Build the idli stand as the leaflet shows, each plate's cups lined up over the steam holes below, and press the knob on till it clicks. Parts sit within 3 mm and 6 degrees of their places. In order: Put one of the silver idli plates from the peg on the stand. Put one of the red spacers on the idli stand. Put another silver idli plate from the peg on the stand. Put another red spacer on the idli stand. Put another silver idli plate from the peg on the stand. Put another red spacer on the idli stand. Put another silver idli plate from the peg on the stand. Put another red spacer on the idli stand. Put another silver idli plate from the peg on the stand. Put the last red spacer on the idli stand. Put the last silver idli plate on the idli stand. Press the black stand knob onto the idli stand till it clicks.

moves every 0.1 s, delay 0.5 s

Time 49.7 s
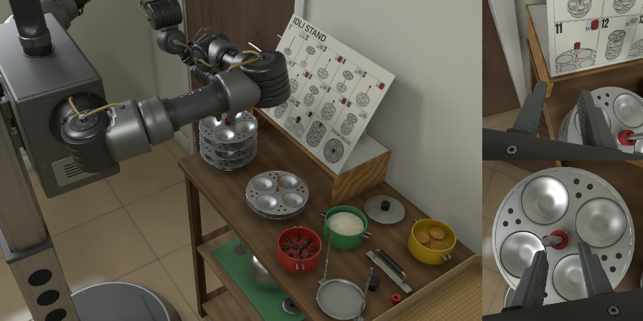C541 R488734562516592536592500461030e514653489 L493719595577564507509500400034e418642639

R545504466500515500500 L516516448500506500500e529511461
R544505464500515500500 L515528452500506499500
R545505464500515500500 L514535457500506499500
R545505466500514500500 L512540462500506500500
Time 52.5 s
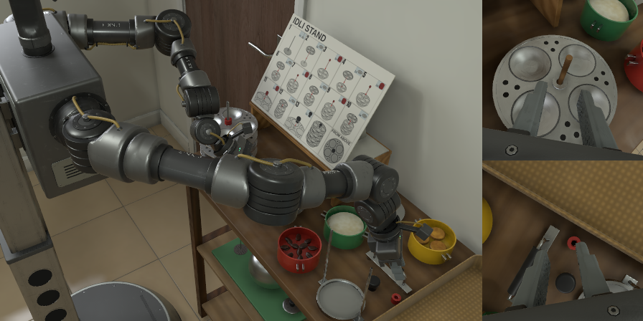C541 R592753440537592490473500404030e513669423 L516753522575564483478500402034e451677590

hold
R500501500500503500500 L508506500500503501500
R499504500500507500500 L516513499500505501500e498514503
R499508500499511500500 L522516497499504500500e498522497
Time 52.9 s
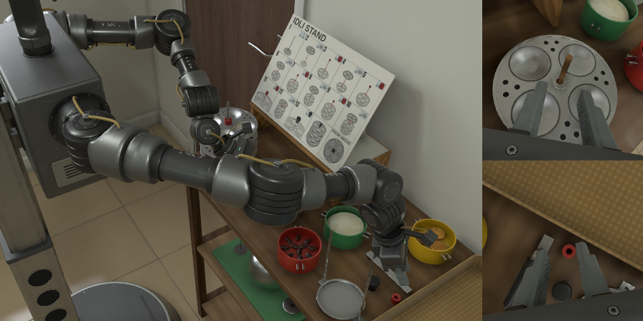C541 R593753438538592489472500404030e513669423 L516753522575564483478500402034e451677590

R500511500499514500500 L523516496e498525492
R500521500500512500500 L515514496e497522494
R499532498500508500500 L505510498e497516498
R499535498500504500500 L500505500e498508501
R500532500
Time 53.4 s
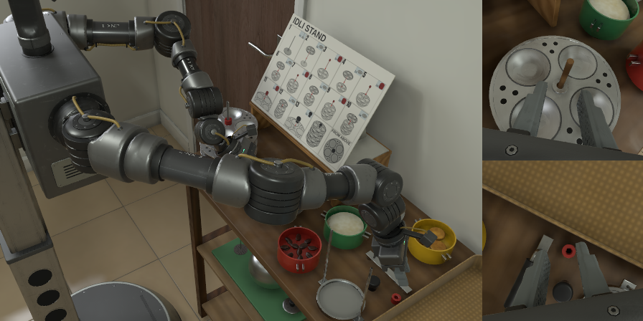C541 R592754438537592487465500406030e514670426 L520757521574565480474500403034e450682589

R500523500
R500515501
R500506500
hold
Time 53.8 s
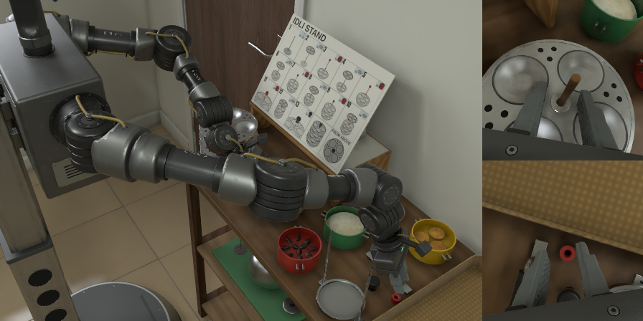C541 R592765438534592481451500413030e516678432 L526762520573564479473499404034e449689588

R500500500
R500500500500500500470 L500500500500500500466
hold
hold
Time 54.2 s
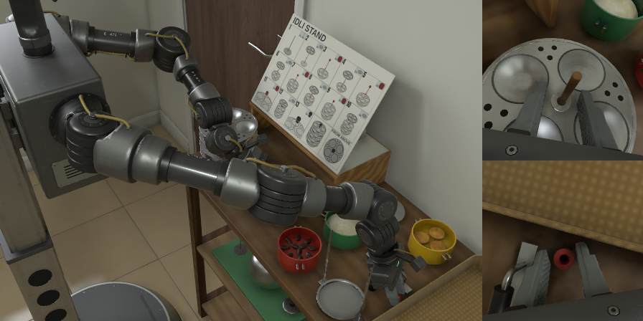C541 R592774438534592481451500413030e516683435 L526762520574564479473500404034e449689588

hold
hold
hold
R500493500 L500495500
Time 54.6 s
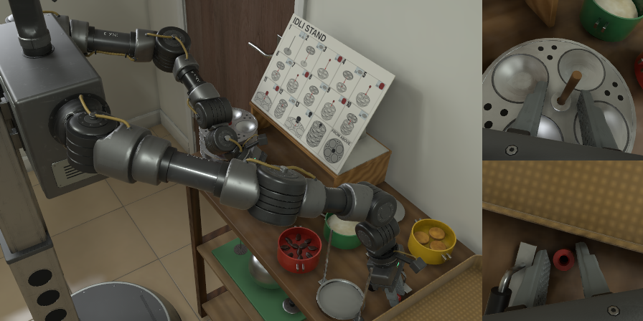C541 R592774438534592481451500413023e516683435 L526762520574564479473500404020e449689588

R500483500 L500485500
R498469502 L500471500
R495456504500499500500 L499459500
R489453514500495500500 L499450500
R479462527500491501500 L499447500
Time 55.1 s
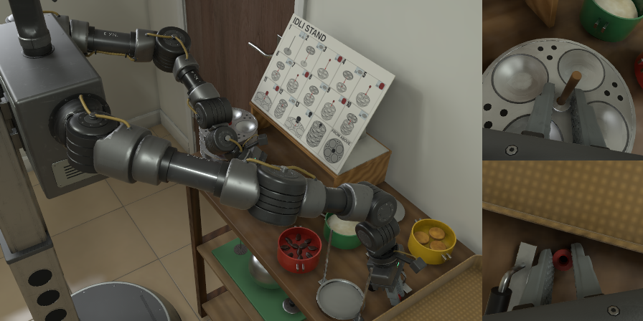C541 R593773438534592481451500413021e516682435 L526761520574564479473500404019e449689588

R471472537500488501500 L495451506500501500500
R469476541500487500500e496483489 L489456516500503500500
R468477543500487500500e497483494 L483462526500505500500
R467477543500487501500 L477468533500507500500
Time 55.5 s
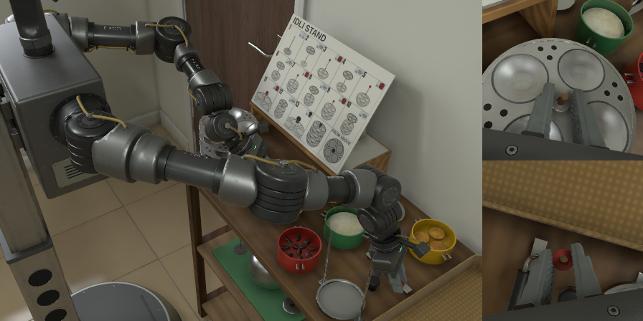C541 R591757440535592482454500411021e515672428 L526745520574564479473500404019e450679591

R466477543500486501500 L474473537500507500500
R466478544500486501500e501481507 L473475538500508500500
R467478543500486501500e502471514 L472479538500508500500
R467478543500486501500e502471517 L471482539500508500500
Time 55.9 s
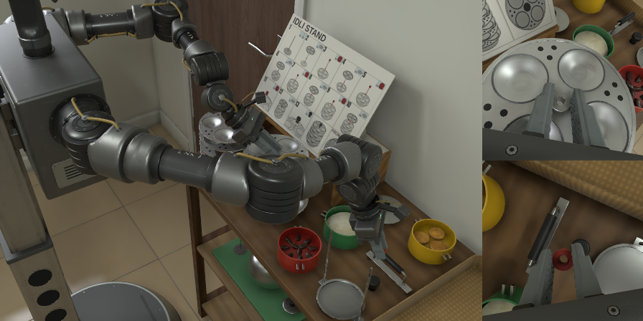C541 R580747454538592488469500405021e513666423 L523728524573564477470500405019e450669596

R467478543500487501500e502474520 L470489540500508501500
R467478542500487501500e502476522 L470494542500508501500
R468477542500486500500e500472524 L470500542499508500500
R467478542500486500500e499471526 L471504539499507500500
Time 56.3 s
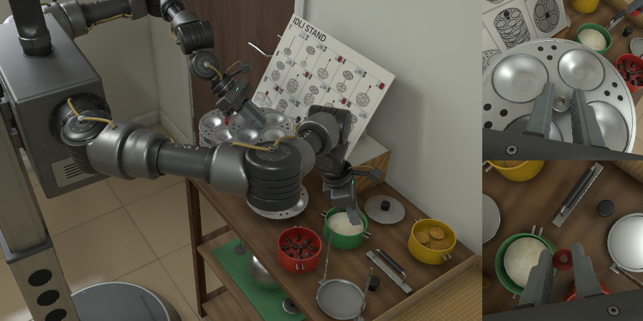C541 R565736475539592496491500400021e513656425 L511715542570564469459500409019e438659621

R469481539500488500500e499477525 L476505532500506500500
R473485534500489501500e499484523 L484504522500504500500
R479490527500491501500 L492503511
R486493519501494501500 L498501503
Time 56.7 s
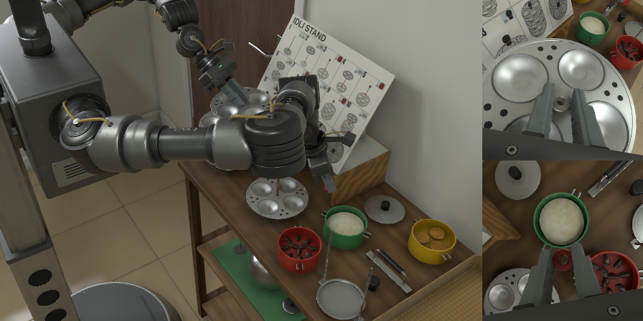C541 R551726493539592504511500401021e514645434 L498712559566564461449500414019e421658640

R492496510501497500500
hold
hold
R500500500
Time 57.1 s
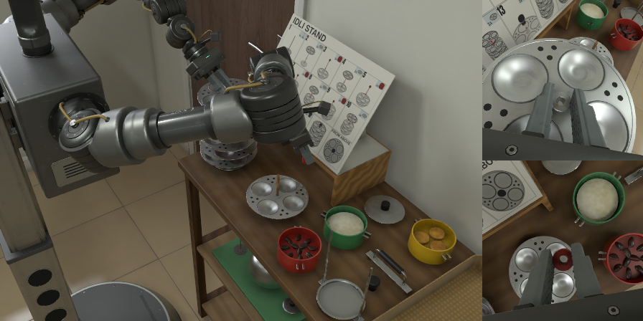C541 R539719508538592510527499404021e513637444 L490714570563564457444500417019e410661650

hold
L500503500
L499508499
L499516499
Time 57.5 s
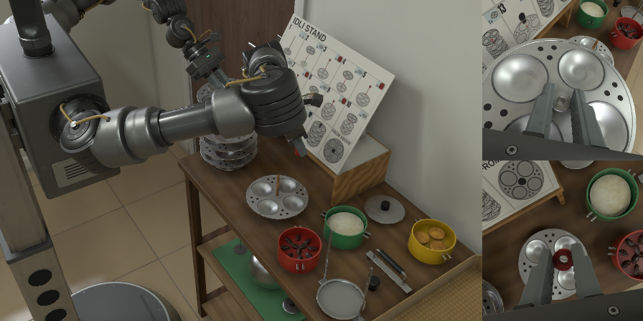C541 R537718511537592512530500405021e513636446 L491714570563564457444500417019e410661650

L499522499
R496499505500498500500 L500528500
R489498514500496500500 L500532500e500522500
R480497525500493500500 L500528500
R471496536499489500500 L499519500
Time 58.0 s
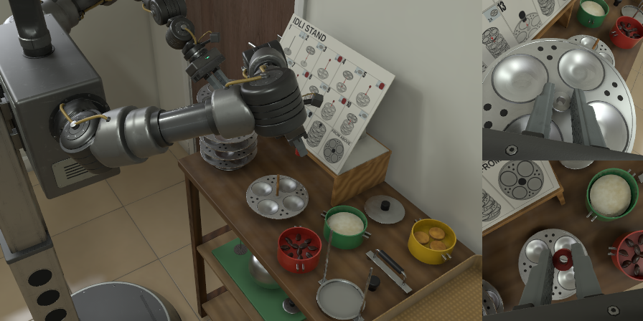C541 R537718511537592512530500405021e513636446 L491715570563564457444500417019e410662650

R466496543500487500500 L499510500500500500515
R464495545500487501500e495490540 L499504500
R464495545500486501500e493490541
R464494545500486500500e491492542
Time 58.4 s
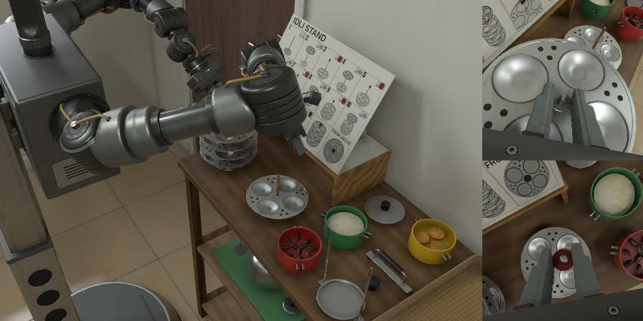C541 R534718515537592513534500406021e514635451 L491728570563564457444500417019e410673650

R464496545501486500500e490495541
R464497546501486500500
R464499546500486500500 L497497502
R464501545500487500500 L491492506
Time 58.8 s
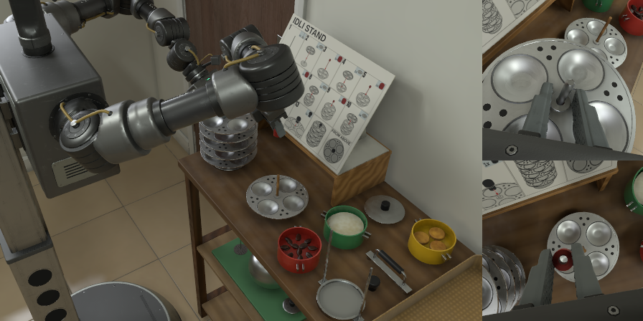C541 R520716533534592519550500414021e512631468 L490732570563564457444500417034e410675649

R466504542501488500500 L482486513
R469506537501488501500 L471481519
R477506527500491501500e489503523 L464485523
R490502512500496500500e493499511 L461497525
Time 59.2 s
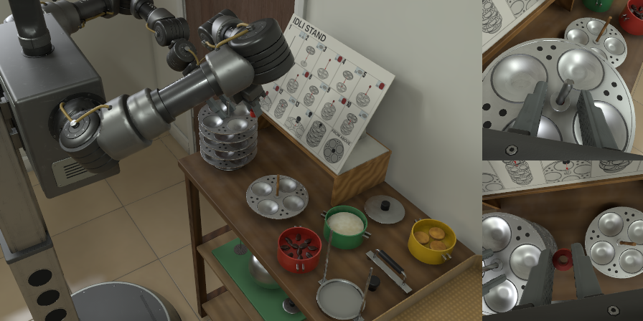C541 R505715553529592526567500426021e507629486 L490732570563564457444500417034e409675650

R498500502 L463512524
L469525520
L478537515
L486544510e479528502
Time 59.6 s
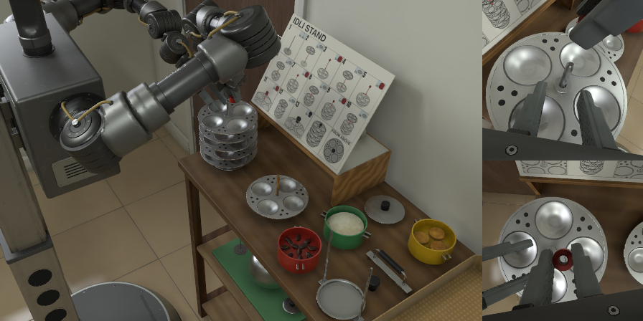C541 R491717570523592531579500439021e502631500 L481726576564564457444500417034e397670657

L492540506e489524499
R500500500 L497529502
L499517500
L500507499
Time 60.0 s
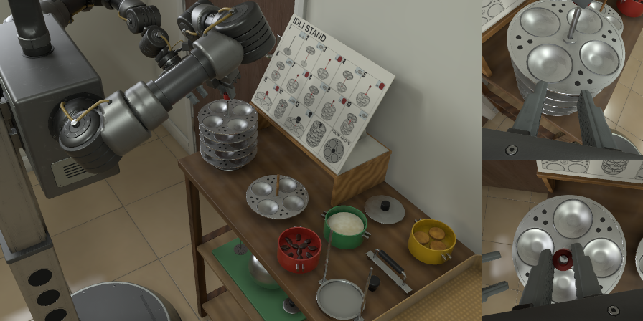C541 R490717572523592531581500441021e501631501 L468731585564564457444500417034e383675661

hold
hold
hold
R499505500
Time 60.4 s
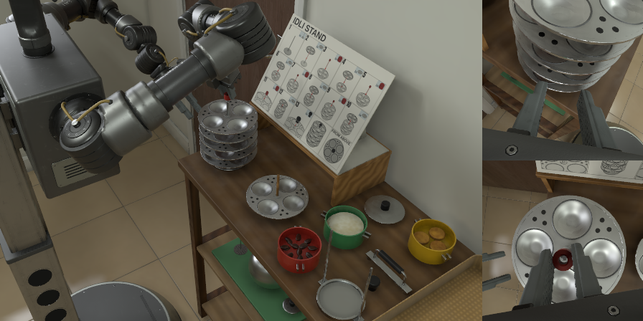C541 R490717572523592531580500441021e501631501 L464748588563564457444500417034e377686661

R499511499
R500516499
R500520499
R500523500
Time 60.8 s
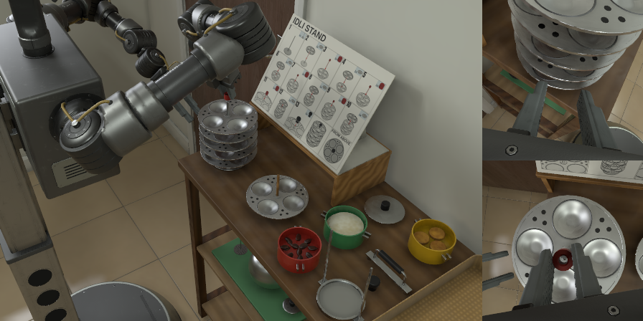C541 R490717572523592531580500441021e501631501 L463749588563564457444500417034e377686661

R500523500
R500518500
R499512499500500500513
hold
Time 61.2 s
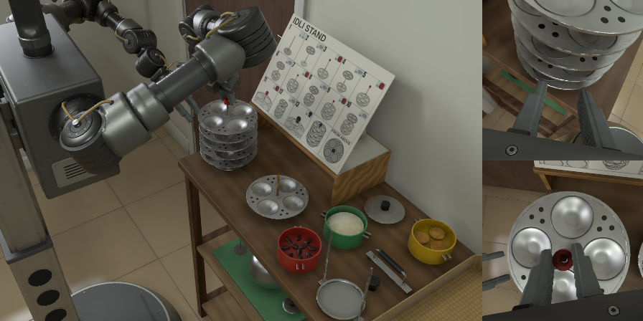C541 R490723572523592531580500441021e503636502 L463749588563564457444500417034e377686661

hold
R500500500
R500499499 L499498499
R495494493 L496490495
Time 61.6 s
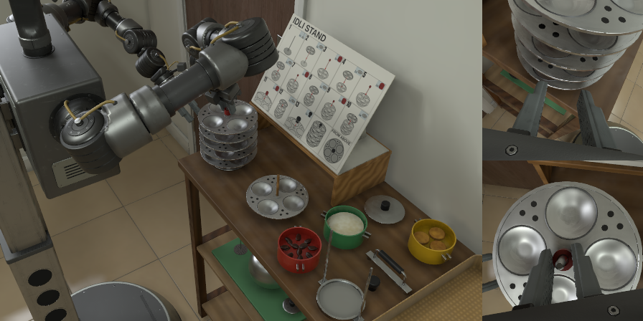C541 R490731572523592531580500441021e504641504 L464749588563564457444500417034e377686661

R491488484500501500512 L493480489500499500500
R491483472500503499500 L491467479500498500500
R497481461500507498500 L492459471500497499500
R513487456501512497500e504480477 L499460462500497499500e541471492
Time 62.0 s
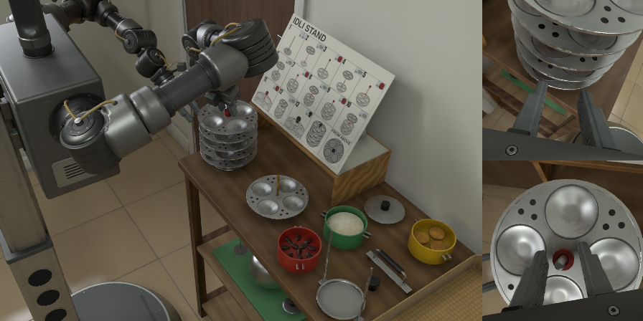C541 R490731571523592531580500441034e504642504 L463749588563564457444500417034e377686661

R530496456500516496500e506485475 L509467457500496499500e560467483
R538500458500518496500e502483477 L522478455499496500500
R539501458500518496500e502485476 L531488455499496500500
R537499458500518495500e505491476 L535496457500496499500
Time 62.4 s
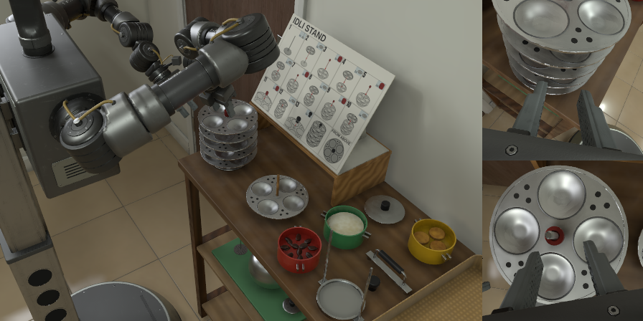C541 R486725561526592530577499437046e504635498 L460736580565564458446500416034e381680662

R536499457500518495500e507497475 L537499457500496498500
R536499457500518495500 L538501457499496499500
R536501458500518495500 L538502458499496499500
R535503459500518495500e501494482 L538504459499496499500
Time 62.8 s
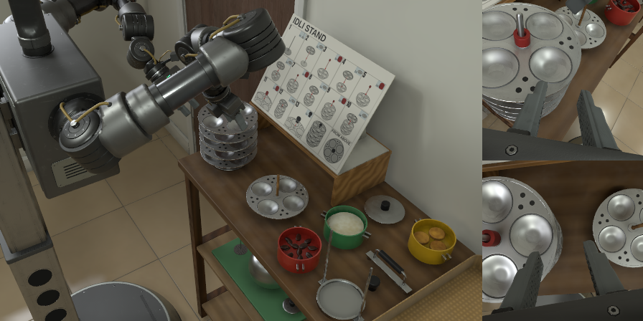C541 R498724545536590524562496421046e506630490 L466726564567563461450500413034e401670655

R535506459500518495500e500494484 L539508461500495499500
R534508460500519495500e504503484 L539515465500494499500
R533512461500518495500e508513484 L537523469500493500500
R532517461500518495500e510517486 L536533476500491501500
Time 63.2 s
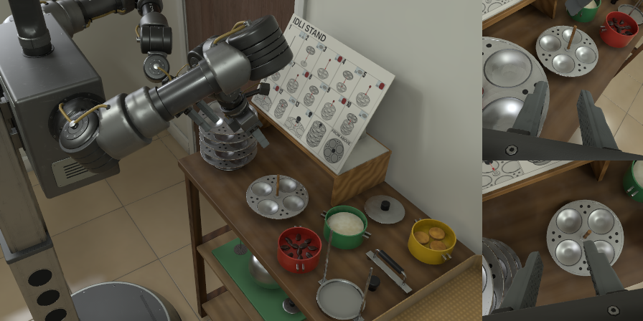C541 R514724526548587513538493408046e508628479 L482726545570562465455500411034e428665635

R533520461500518495500e510520487 L534541484500490502500
R531523463500518496500 L529546492501491502500
R530525464500518496500 L524546497501491502500
R530525464500518495500 L517536500501493502500
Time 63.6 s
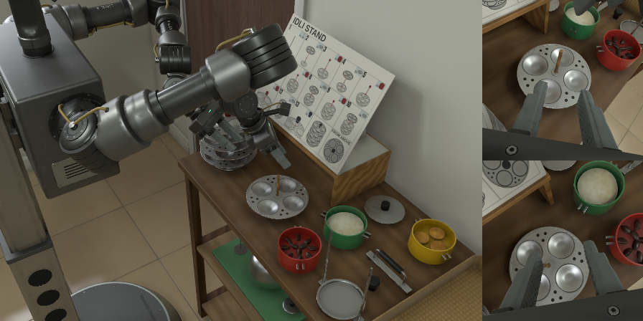C541 R530728507556583498508492401046e511629469 L500732527574561471464500407034e445669609

R530526464500518495500 L510524502500496502500
R530526463500518495500 L504512502500498501500
R529526464500518495500
R529526465500518495500
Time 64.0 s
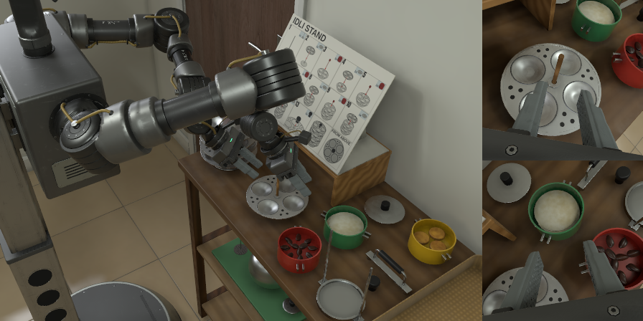C541 R544737490558579482481492402046e515639463 L513750522575563482477500403034e449683595

R530526465500518495500e505536488
R528525466500517495500e503536486
R526524467501516495500e503533492
R520518477501511496500e500525493
